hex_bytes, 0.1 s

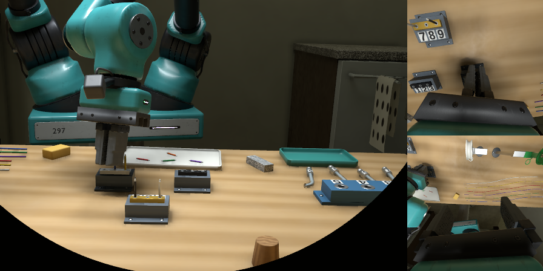R -384 -78 623, 0 100 0, -96 0 -27, 94. L -134 194 627, -7 97 -25, -96 0 28, 6. Camera 1067, 1 24 97, 100 -3 0

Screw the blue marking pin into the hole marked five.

8008018008008008000007F37EC7F987380F650EA3
